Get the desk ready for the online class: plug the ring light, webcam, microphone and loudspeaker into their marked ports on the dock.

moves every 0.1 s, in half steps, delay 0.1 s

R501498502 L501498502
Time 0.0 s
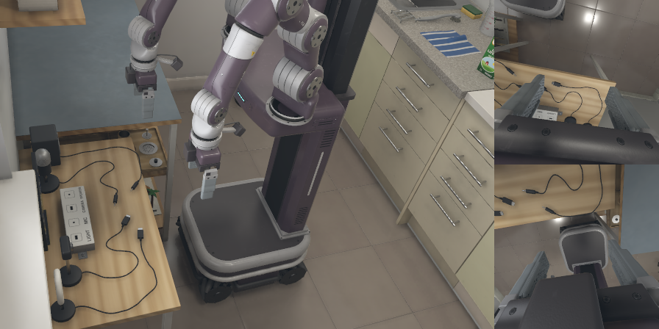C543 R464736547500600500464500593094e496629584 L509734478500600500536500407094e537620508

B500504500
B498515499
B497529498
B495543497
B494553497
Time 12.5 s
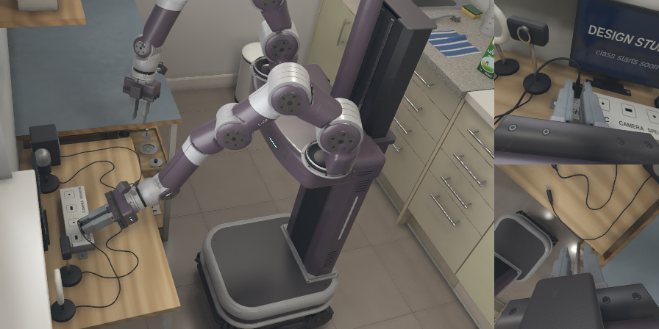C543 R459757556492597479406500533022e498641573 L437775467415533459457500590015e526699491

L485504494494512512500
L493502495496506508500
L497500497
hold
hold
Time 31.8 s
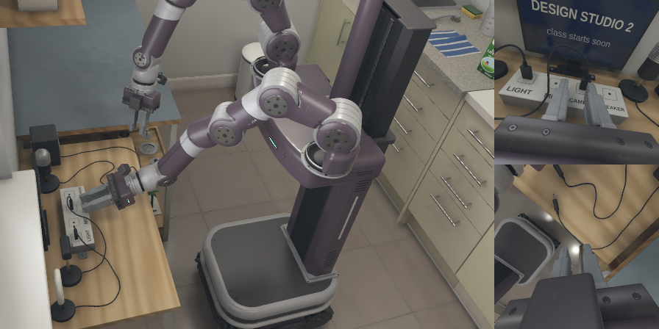C543 R460762547492597479406500533022e496645566 L435779489413532463461500592027e524703503

R512558419 L582474452516478472500
R511566427 L578476450516476472500
R508568443 L577474449516476472500
R506564459 L576474447517476473500
R502550478 L574474448520476474500
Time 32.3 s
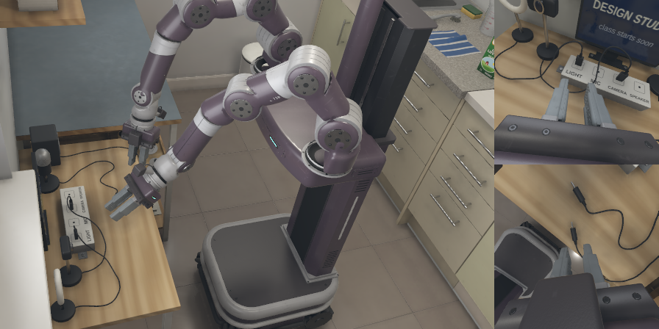C543 R463779528493598479406500533022e494659552 L455773477432557455444499583027e530680499

R502532490 L574474448520476474500
R502514499 L571474448520478474500
R500502500 L571476448521478475500
R500498500500500500500 L571474448522476477500
L571474448522476477500
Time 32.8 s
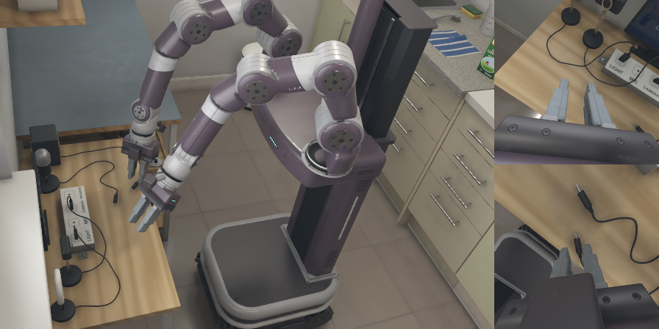C543 R463787524492597478406500533022e493667550 L474766464456578456429499571027e533661490

L570474449524476478500
L568476451525476480500
L563476454522478482500
L556480461519482485500
L542484472515486490500
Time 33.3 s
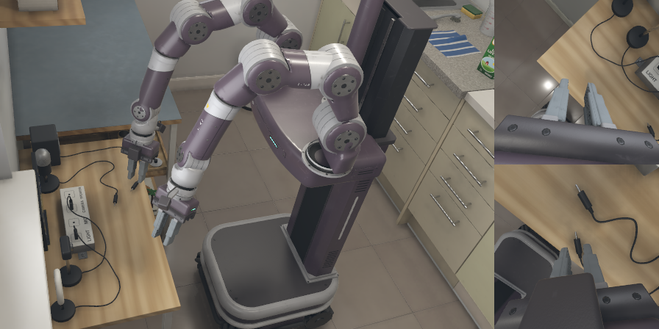C543 R463787524493597479406500533022e493667550 L491760451478592468417500555027e533645478

L527490483509490492500
L514496492505496496500
L506498498
hold
hold
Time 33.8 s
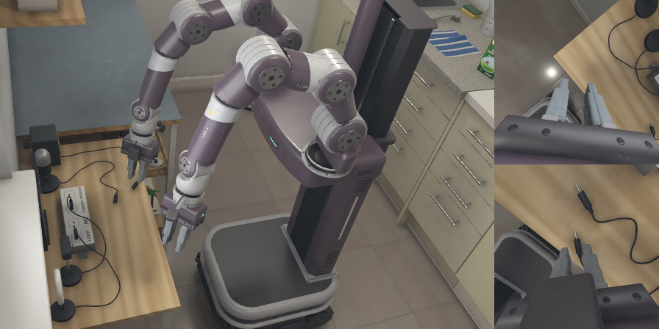C543 R463787524492597479406500533022e493667550 L497758447485596475413500549027e532640472

R501500502
R501504502
R501508502
R503510503
R501510504
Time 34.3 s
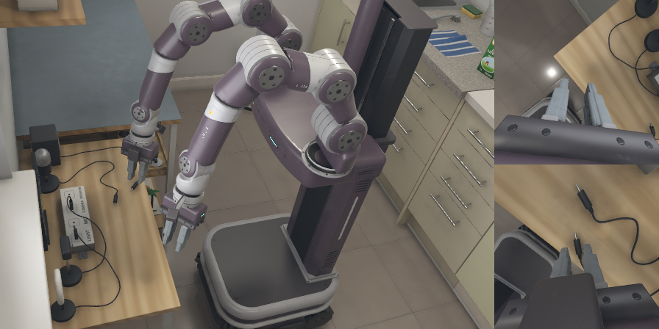C543 R463788524493597479406500533022e493668550 L497758447485596474413500549027e532640472

R500510503
R500510503
R501510502
R501510502
R501510502
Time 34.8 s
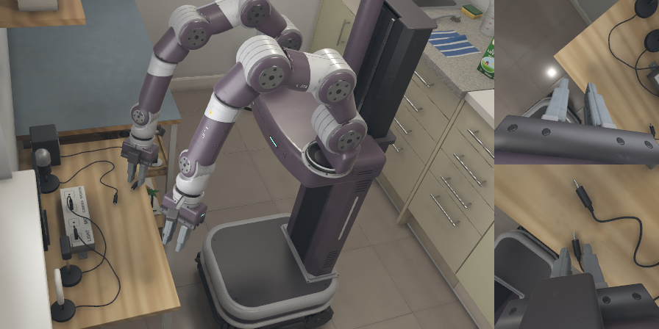C543 R463791525493597479406500533022e493671550 L497758447485596474413500549027e532640472

R501508502
R500508500
R500508500
R501506502
R501504502
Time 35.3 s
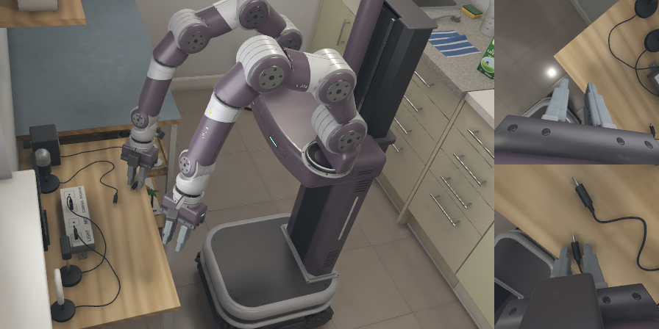C543 R463794525493597479406500533022e492674550 L497758447485596474413500549027e532640472

R501498502
hold
hold
hold
hold
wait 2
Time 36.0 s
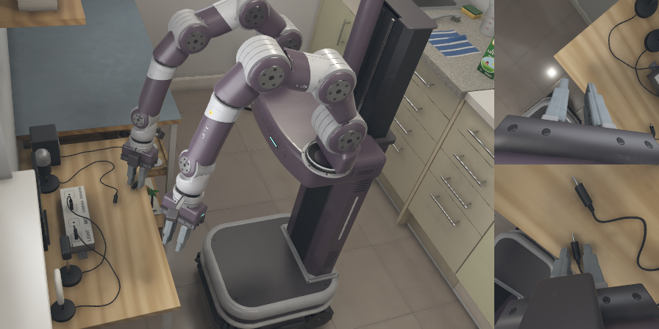C543 R463794525492597479406500533022e492674550 L497758447485596474413500549027e532640472

hold
hold
R502498499
R502498496500500500478
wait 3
R500496500
R500488500503496500500
R500480500506492498500
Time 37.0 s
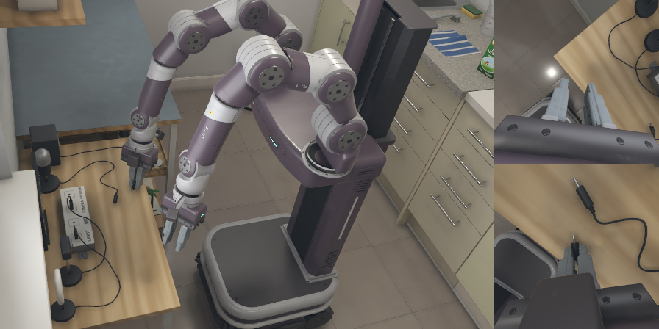C543 R462794524493597479406500533010e492674550 L497758447485596474413500549027e532640472

R497472500512484496500
R494470499517476496500
R493472498520470497500
R490476498522470495500
R486480498523470497500
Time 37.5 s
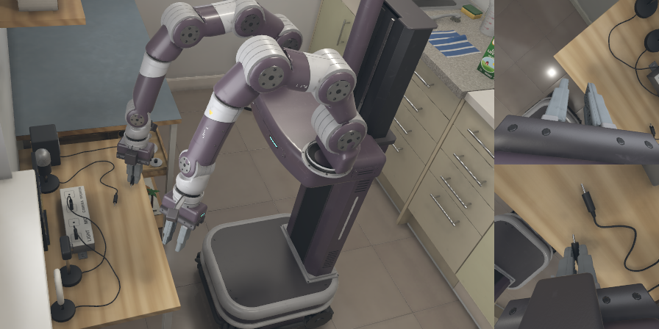C543 R461787524498599489401500517010e488667544 L497758447485596474413500549027e532640472

R483482498523470500500
R482482497522468502500
R482482497522468502500
R482484497524470504500
R482486497522470505500
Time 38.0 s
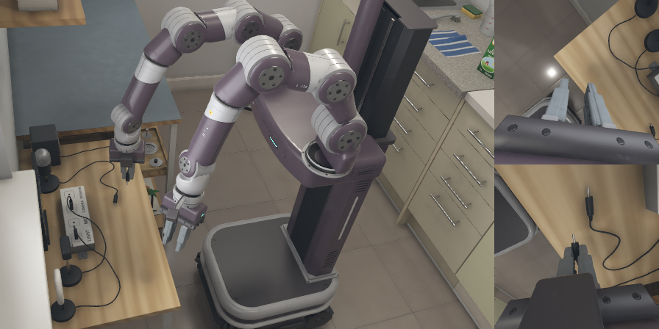C543 R457783523499600510401500489010e490667538 L497758447485596474413500549027e532640472

R481486495521470507500
R481486495522470508500
R481486495522470508500
R479486493520468509500
R479488493520468509500
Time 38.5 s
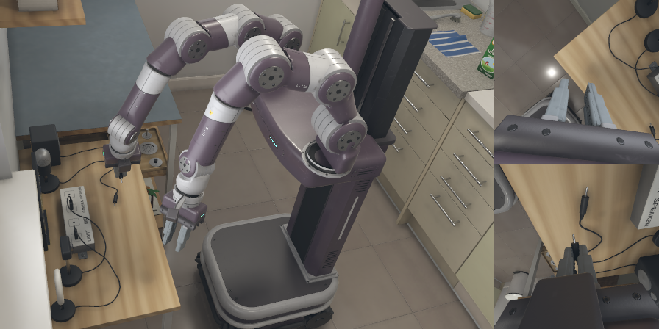C543 R451779522488595528407499462010e493670532 L497758447485596474413500549027e532640472

R479490493520470512500
R478490492518470513500
R479490493518470513500
R479490493517470515500
R478490492515468516500
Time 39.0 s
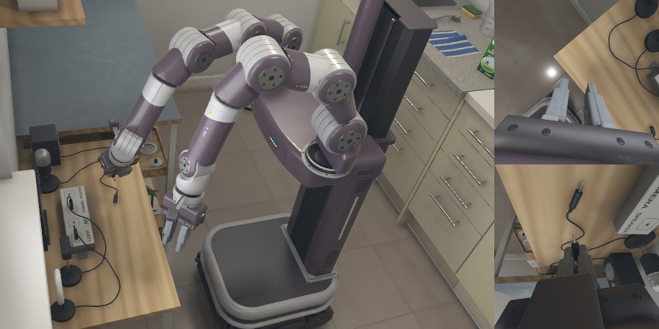C543 R446777519470587538422500438010e496673527 L497758447485596474413500549027e532640472

R477490490515468516500
R477492490514470517500
R478492489513470520500
R477492488513468520500
R478494489512470518500
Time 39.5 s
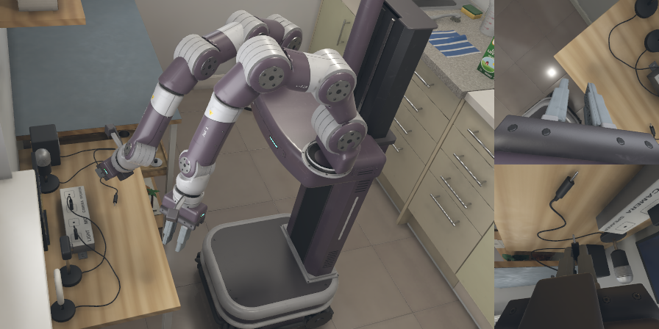C543 R439775517446575538442499419010e500675524 L497758447485596474413500549027e532640472

R480494488511470520500
R479494486509468521500
R479494486508468522500
R479494486506470521500
R477496485505470522500
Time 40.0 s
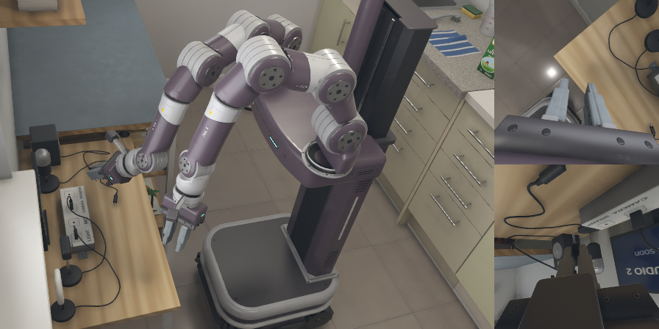C543 R433774513425560526467500406010e502679523 L497758447485596474413500549027e532640472

R477496485505468522500
R479496483503468523500
R478496482500468523500
R478500482500468523500e503546533
R476500483500470523500
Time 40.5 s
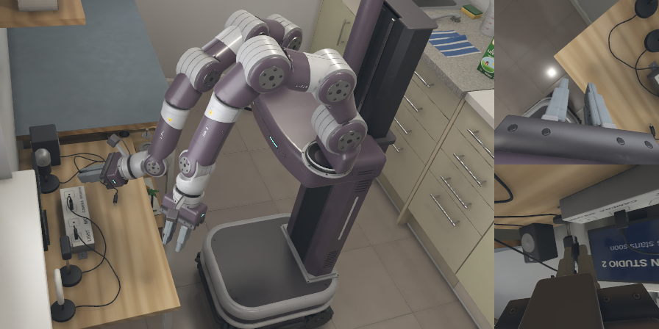C543 R427773508410543505494500400010e501686526 L497758447485596475413500549027e532640472

R477500485498470522500
R477500485496472521500e518564555 Le496500498
R480502488497474518500e516562549 Le495500497
R483502491498482514500e506546533 Le495500497
R489504496499490508500e502530519 Le495500497
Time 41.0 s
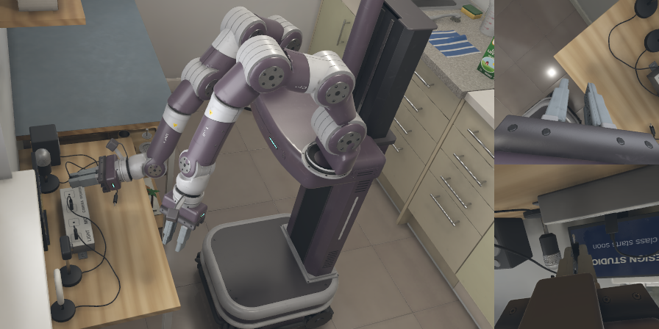C543 R421774503405526481520500402010e504700538 L497758447485596475413500549027e532639471

R496500498
R500498500498498501500
hold
hold
hold
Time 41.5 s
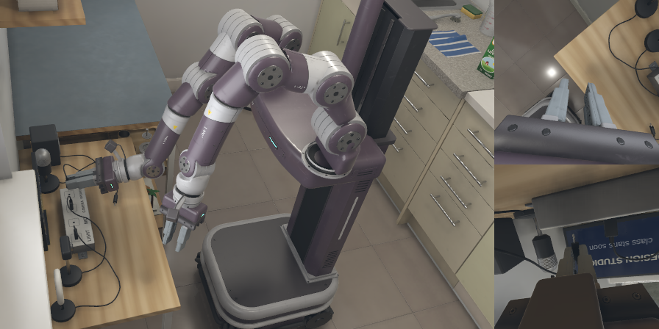C543 R420775502405522476525500403010e504704540 L497758447485596474413500549027e532639471

hold
R500496503
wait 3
R501500502
R503506500
R503508500502500499500
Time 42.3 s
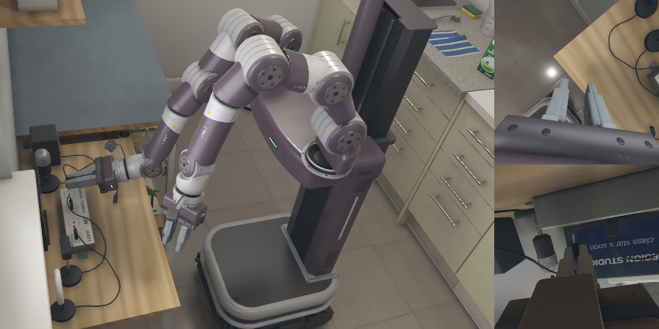C543 R420775503405522476524500403010e504704540 L497758447485596474413500549027e532639471

R504510499
R504510499
R503510500e508518507
R503510500e509520508
R503510503e506520508 Le497502497
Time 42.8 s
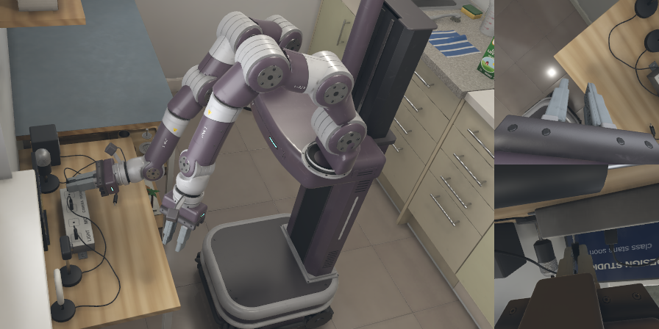C543 R420778502406523476524500403010e505707540 L497758447485596474413500549027e532639471

R501508502e505518506
R501510502e505516506 Le496502498
R504514502
R504514502502498496500
R505518503
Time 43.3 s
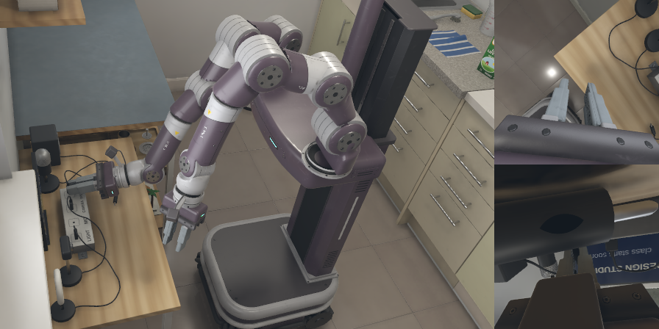C543 R420780502405522476524500403010e507711542 L497758447485596474413500549027e531639471

R505518503502500493500
R507522505
R507526505501500492500
R508530504502500490500
R509532505504500489500
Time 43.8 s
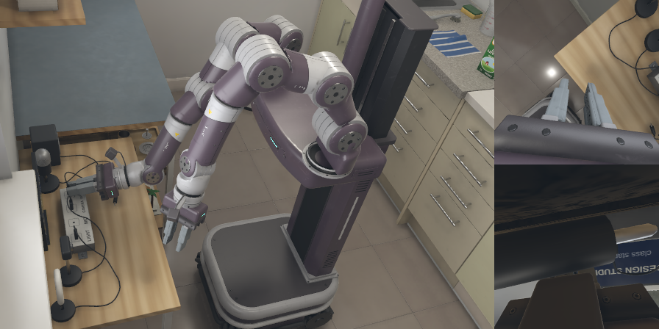C543 R420782502406523476525500403010e506713542 L497758447485596474413500549027e531639471

R509534505504498489500
R509538505504498486500
R511544507
R512550506505500483500
R497502500500500500500
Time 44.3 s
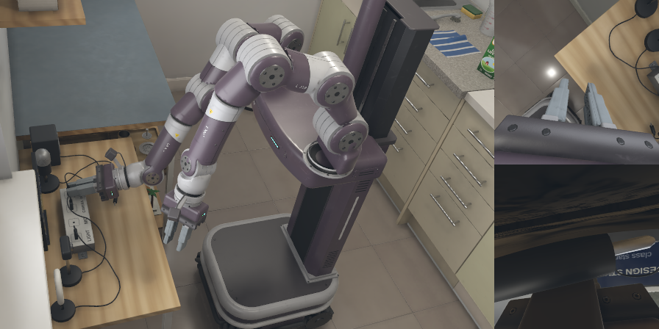C543 R420782502405522476524500403010e506714542 L498758447485595474413500549027e531639471

hold
hold
hold
hold
hold
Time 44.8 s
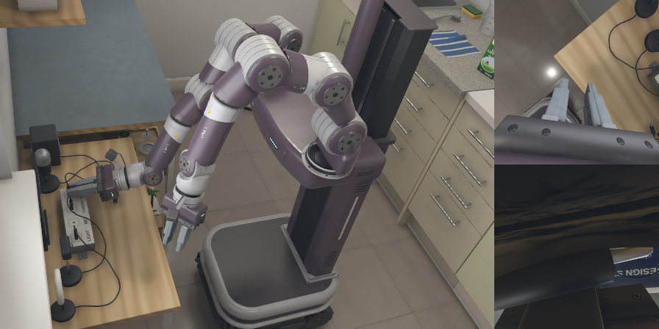C543 R420782502405522476524500403010e506714541 L497758447485596474413500549027e531639471

R497498500
R497500500
R497500500500500500500
hold
hold
R500498500
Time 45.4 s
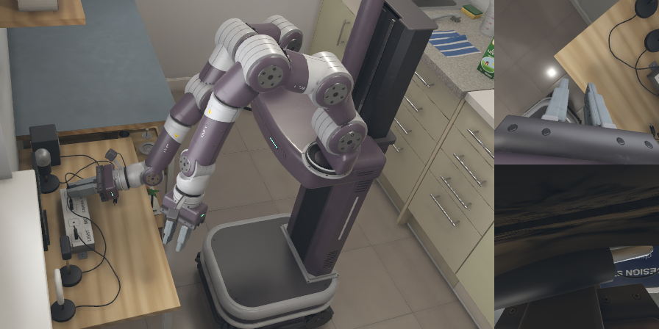C543 R420782502406523476524500403010e506713541 L497758447485596474413500549027e531639471

hold
hold
hold
R501498502
hold
hold
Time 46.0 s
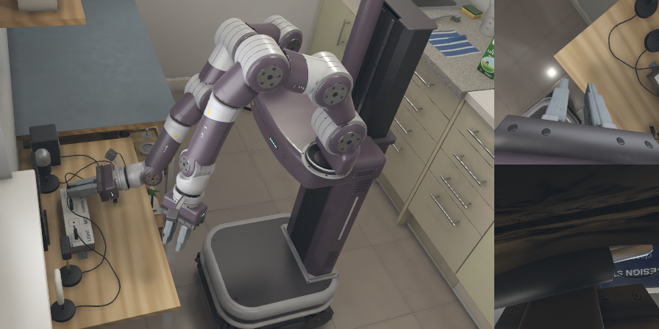C543 R420782502406523476524500403010e506713541 L497758447485596474413500549027e531639471

hold
R501498502500500500513
hold
hold
hold
R504496502
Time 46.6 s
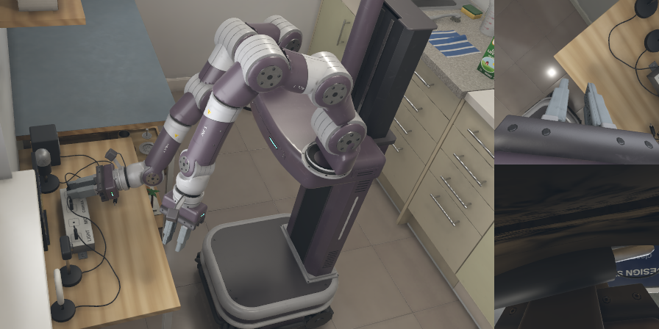C543 R420783502406523476524500403023e506713541 L497758447485596474413500549027e531639471

R514494504502502496500
R526492507502506490500e513472497
R541486513503514482500
R549484520504520476500
R547488521504526473500e519438479 Le500502500
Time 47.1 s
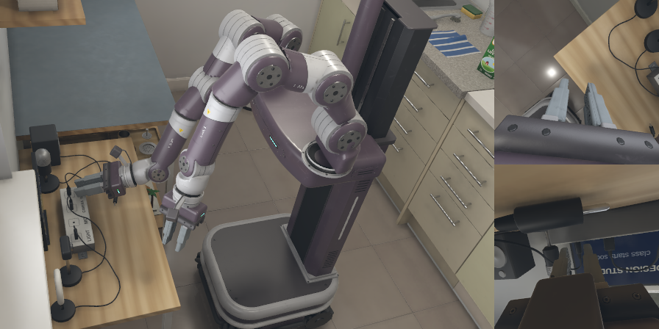C543 R427781504407532483518500402023e509707540 L497758447485596474413500549027e531639471

R539490520503528472500
R531494516500530472500
R524496514500532472500
R520496512499532473500
R519496511497530474500
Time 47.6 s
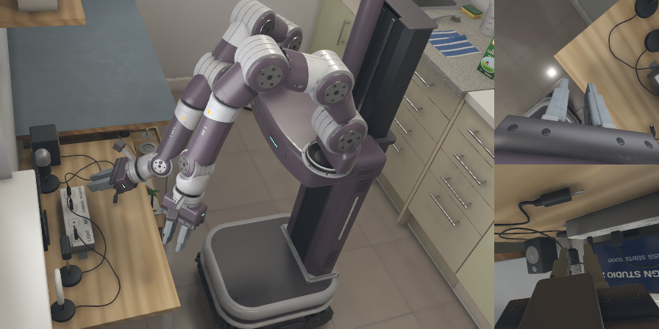C543 R435779508416554506493500400023e511692535 L497758447485596474413500549027e531639471

R516498510496532473500
R513498510494532474500
R512500508493532475500
R515500509493530475500
R515500509490530475500
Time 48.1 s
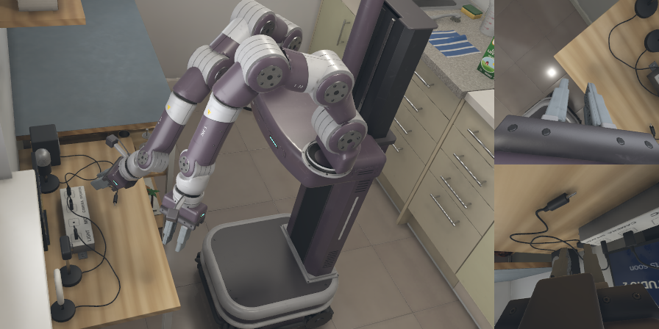C543 R439779510435572524465500406023e507685530 L497758447485596474413500549027e531639471

R515498506488530476500
R515500506487530477500
R515500506487532477500
R515502506485532478500
R515500503484530480500
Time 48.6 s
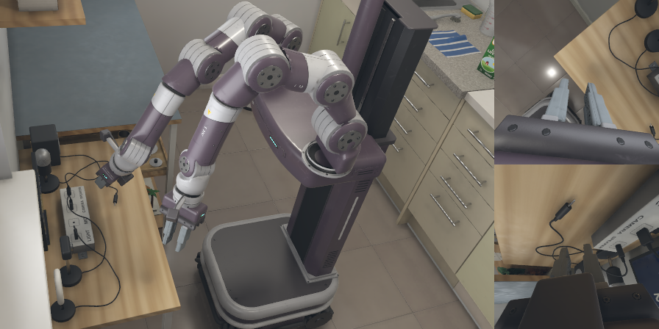C543 R442780512459587529441500419023e502681529 L497758447485596474413500549027e531639471

R515500503484530480500
R514500502482530481500
R514502502481530482500
R515504503479530483500
R514502502477530485500
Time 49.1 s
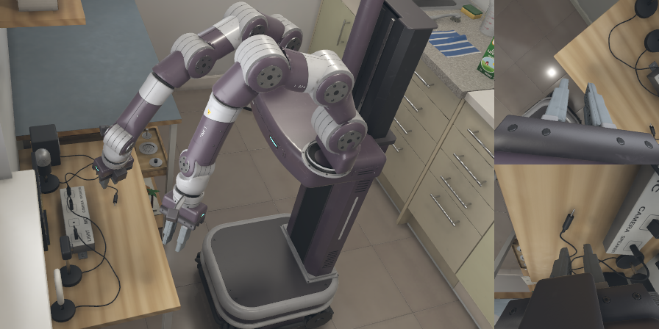C543 R446780512482596522421500438023e497679532 L497758447485596475413500549027e531639471

R513502500479530486500
R512504498479530486500
R512508498477530488500
R510510497477530490500
R510512497475530492500
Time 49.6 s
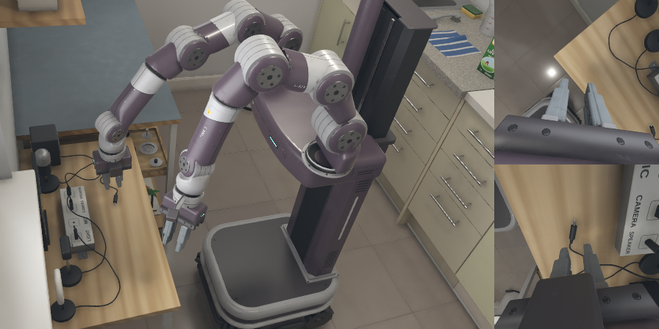C543 R449782511498600505408500462023e492678537 L497758447485596475413500549027e531639471

R507516497474530493500
R505520496475530494500
R505524496476526496500
R506522498479522496500
R504518499486516498500
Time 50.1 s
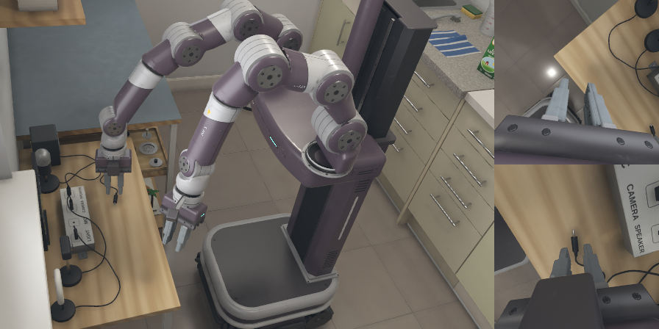C543 R450788510502599483401500487023e490679543 L497758447485596474413500549027e531639471

R500510500492510499500
R500504500
hold
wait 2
R504500499498500501500
R506504498
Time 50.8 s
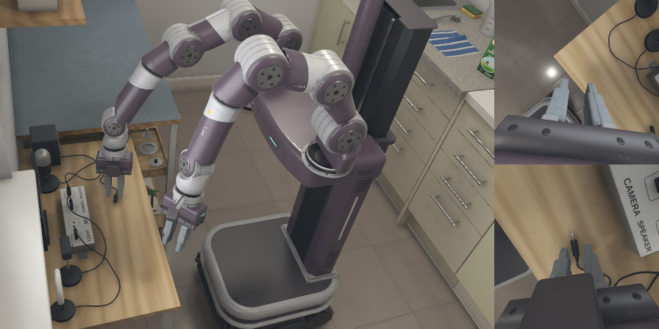C543 R450790510502598478400500493023e489681545 L497758447485596474413500549027e531639471

R506508498
R503510497
R502510499
R501508502
R501508502
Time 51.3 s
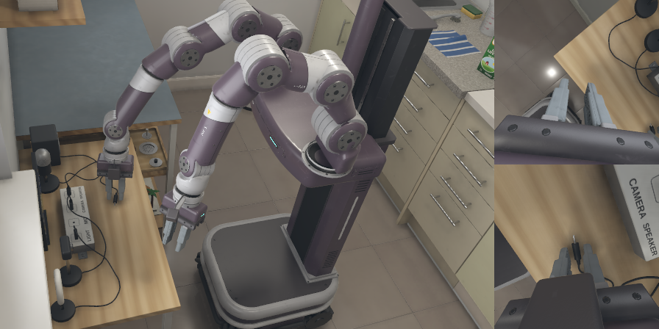C543 R451792509501597477400500493023e489683544 L497758447485596474413500549027e531639471

R501506502
R503506500
R501508502
R501498502
hold
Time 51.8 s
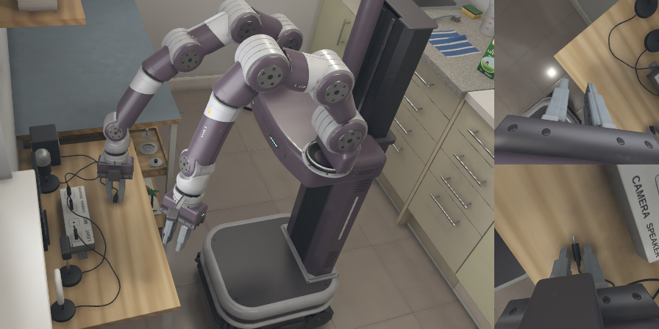C543 R451794509501597477400500493023e489685544 L497758447485596474413500549027e531639471

hold
hold
hold
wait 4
R503498500500500500477
hold
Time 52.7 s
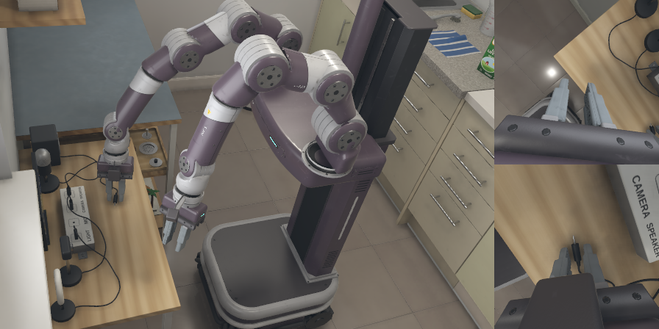C543 R451794509501597477400500493023e489684544 L497758447485596474413500549027e531639471

hold
hold
R500492500
R500482500504494502500
R500474500510486502500
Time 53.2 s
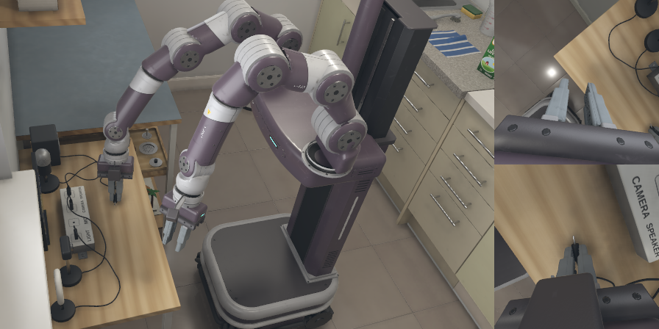C543 R451793509501597478400500493009e489684544 L497758447485596474413500549027e531639471

R499468498517478502500
R496470495522474502500
R494472492525470506500
R494478492525470508500
R494480492523470510500
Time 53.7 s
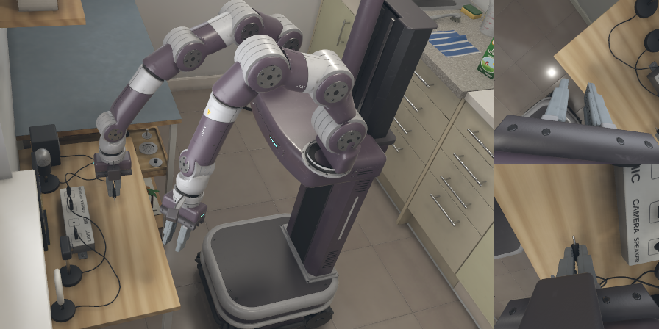C543 R450786508501600495404499471009e491680539 L497758447485596474413500549027e531639471

R492482491523470510500
R491484489523470510500
R491484489523470512500
R490486490521468514500
R490486490520468515500
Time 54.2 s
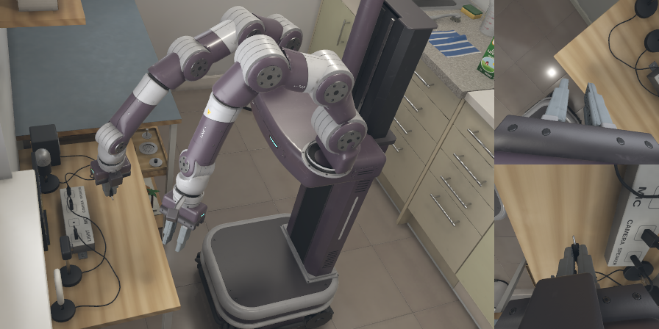C543 R447782505490598515416500446009e494681532 L497758447485596474413500549027e531639471

R490488488518468516500
R489488486518470519500
R489488486518470519500
R489488486518470519500
R489488486516468520500
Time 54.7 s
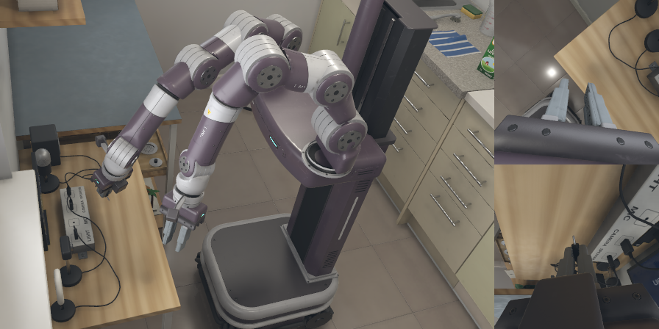C543 R444779501469592526435499424009e500683526 L497758447485596474413500549027e531639471

R489490486513470520500
R487490484512470521500
R487492484510468522500
R488490482510468522500
R489490483509470524500
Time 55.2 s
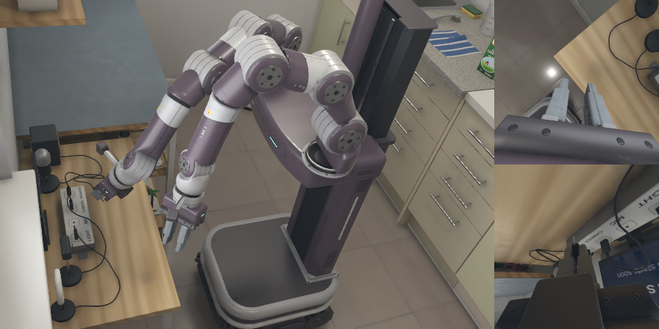C543 R441777497446580524459499409009e505684523 L497758447485596475413500549027e531639471

R489492480507470525500
R489492480507468525500
R489492480506468526500
R489494480503470526500
R488494479502470524500
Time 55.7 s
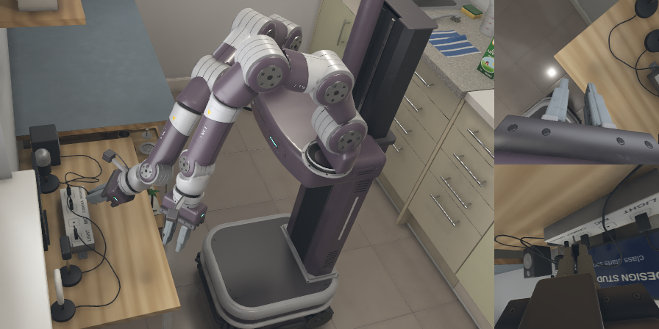C543 R438775491424565511486500401009e510687523 L497758447485596475413500549027e531639471

R491496479502468524500
R490496478500468526500
R490496478497468525500
R488496479496468527500
R488498479494468525500
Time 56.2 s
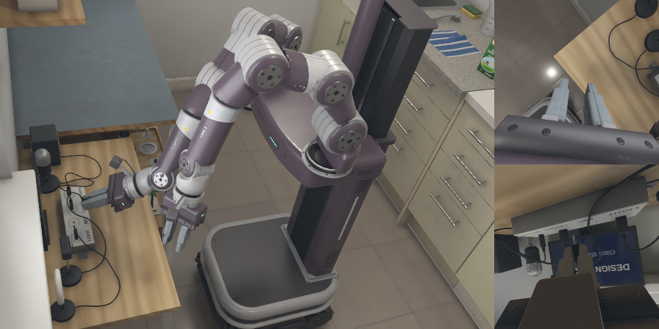C543 R435775485412546488514500401009e513694527 L497758447485596475413500549027e531639471

R486500476493468526500
R484500477493470523500
R482502481492474522500
R484502487493480516500
R488502492496486511500
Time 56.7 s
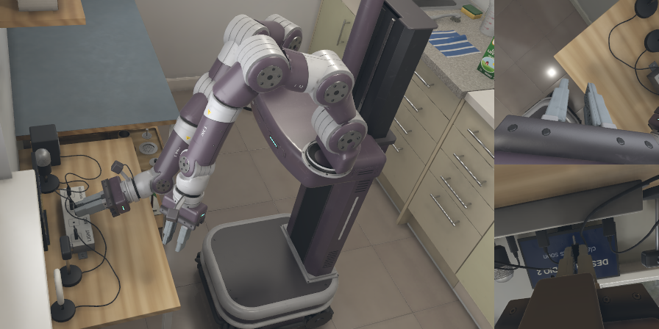C543 R431775479411526463538499408009e512706533 L497758447485596475413500549027e531639471

R492502496498492507500
hold
hold
hold
hold
R501500502500498500500
